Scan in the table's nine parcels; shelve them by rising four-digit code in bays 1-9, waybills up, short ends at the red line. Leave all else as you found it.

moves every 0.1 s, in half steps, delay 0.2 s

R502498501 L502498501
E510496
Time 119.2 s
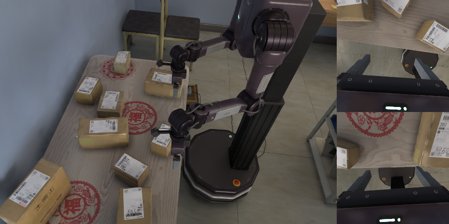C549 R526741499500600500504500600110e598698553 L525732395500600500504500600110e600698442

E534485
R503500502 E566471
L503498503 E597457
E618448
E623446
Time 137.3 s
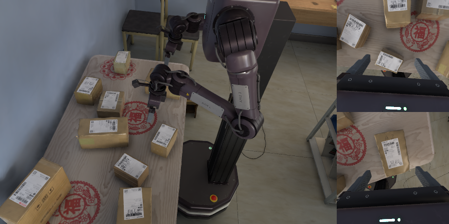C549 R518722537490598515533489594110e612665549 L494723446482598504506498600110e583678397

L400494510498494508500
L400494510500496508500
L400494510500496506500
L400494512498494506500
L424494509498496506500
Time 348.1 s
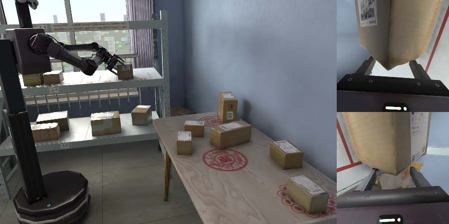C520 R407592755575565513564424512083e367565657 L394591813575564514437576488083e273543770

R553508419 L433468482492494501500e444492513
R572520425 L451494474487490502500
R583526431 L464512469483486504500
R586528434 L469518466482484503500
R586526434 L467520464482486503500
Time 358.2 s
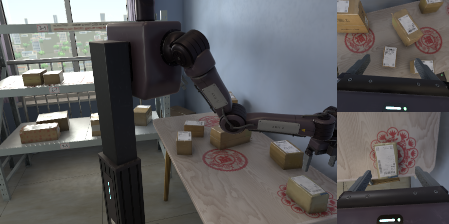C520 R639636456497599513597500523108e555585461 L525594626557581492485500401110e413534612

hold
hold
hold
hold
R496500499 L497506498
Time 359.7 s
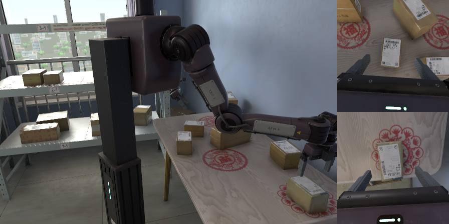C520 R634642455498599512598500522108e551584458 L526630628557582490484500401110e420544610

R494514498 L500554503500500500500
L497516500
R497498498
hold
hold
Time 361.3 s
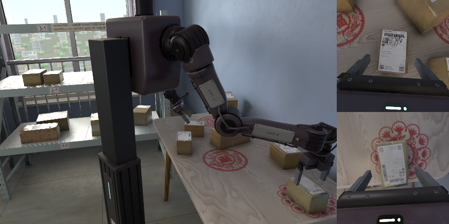C520 R633653455497599512598501521108e549584453 L532652628557581490483500402110e432557607

R496552505 L528540494
R495552506 L528542494
R496546505 L528540494
R498528503 L518524496
hold
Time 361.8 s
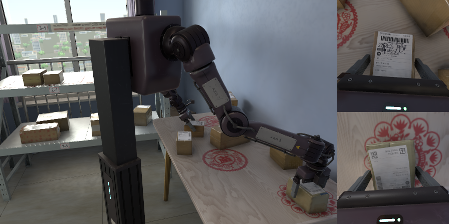C520 R633667456497599512598501521108e552582449 L540664627557581490483500402110e445565603

hold
R496496499498502499460 L496496499500500500460
R497496500500502500460 L497498498500500500460
R499498502500500500460 L498498499500500500460
L498498499500500500460
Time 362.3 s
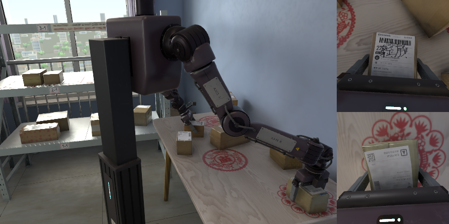C520 R632671457497599511598500520108e553582448 L542667626557581490483500402110e449566602

R498498499500500500460 L498498499500500500460
R497498498500500500460 L498498499500500500490
R497498498500500500490 L498498499500500500490
R497498500500500500490 L498498499500500500490
R497498500500500500490
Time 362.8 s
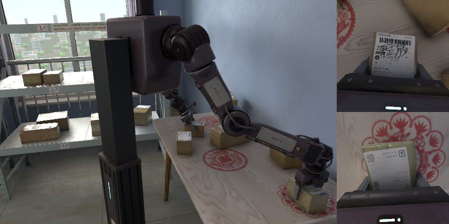C520 R633671457497599511598501520080e553582448 L542667626557581490483500402090e449566602

R497498500500500500490
R497498500500500500490
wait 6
R498476499500506500500 L498474499
R498454499500516500500 L498452499
R498448499501526498500 L496444502e477476520
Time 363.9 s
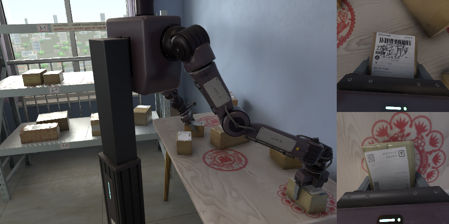C520 R632671457497599511598501520078e553582448 L542667626557582490483500402090e450566602

R496456499500534500500 L496448499e481476518
R497460500502536501500 L497448500
R499460502502538501500 L498450499
R498462503500538500500 L498452499
R494464508500536500500 L500452500501498498500
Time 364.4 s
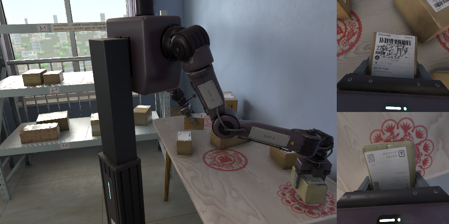C520 R632658457501599512600500491078e546586453 L542653626557582490483500402090e442561606

R487466513500536500500 L498454499500496500500
R481470521500538500500 L497456498498496499500
R473474535500538500500 L498456499500494500500
R465476544500536500500 L497460498500492500500
R454482555500536500500 L500460497501488498500
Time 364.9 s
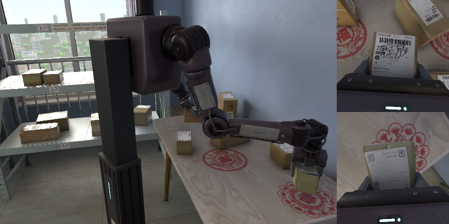C520 R630650461505599511590500456078e539589459 L542641626557581492486500401090e437556609

R445488566500536500500 L498462496500486500500
R439490574500536500500 L500462497500484500500
R435492579502538501500 L500464497500484500500
R435492579502538501500 L498466496500484500500
R438492579502536501500 L498464496500484500500
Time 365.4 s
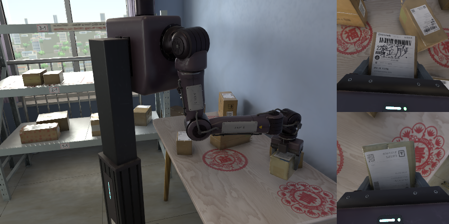C520 R616646479509599508568500427077e523592462 L542631626558582499499500400090e432553609

R438492579502536501500 L498464496500484500500
R435492579500536500500 L501464496500484500500
R437492577500536500500 L501464496500484500500
R437492577502538501500 L499462494501484498500
R438490579502538501500 L498462496501484498500
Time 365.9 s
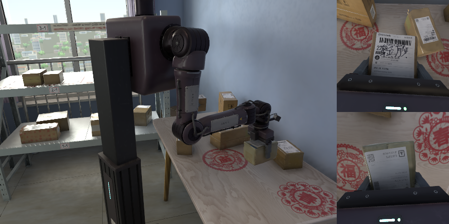C520 R598644502511599504538500407077e513592455 L542622625557582508514500401090e429551610

R435490579502536501500 L498466496500484500500
R435492579502536501500 L501466496500484500500
R437492577500536500500 L501464496500484500500
R437490577500536500500 L499462494500484500500e508492506
R437490577502538501500 L498464493500484500500e511492506
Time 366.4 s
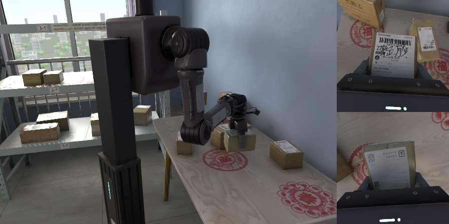C520 R580642524512599501502500400077e520592451 L542612625556581518530500405090e428550610

R435490579502538501500 L498464493500484500500
R435490579502536501500 L499464494500484500500
R435490579503536500500 L499464494500484500500
R439490571503534500500 L498464496500484500500
R462490542500522500500 L498478496
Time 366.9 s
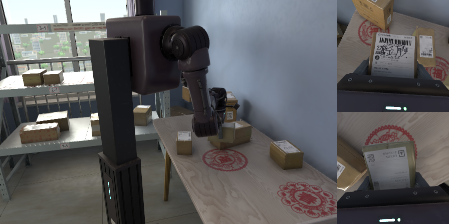C520 R563640547511599496467500406077e531590462 L542603624552581526545500410090e430548612

R489494511
R500498497502500501500 L501496496
hold
hold
hold
